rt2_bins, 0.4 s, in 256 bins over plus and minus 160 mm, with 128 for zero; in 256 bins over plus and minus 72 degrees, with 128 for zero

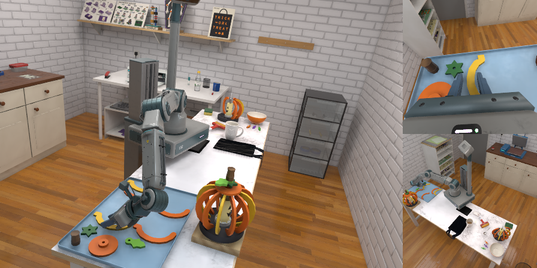R 245 -598 34, -75 -17 -64, -22 97 0, 33. Base. Camera 893 -1174 738, -45 81 -38, 85 52 11

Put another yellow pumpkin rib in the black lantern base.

0 127 128 122 128 128 126 179 128 128 128
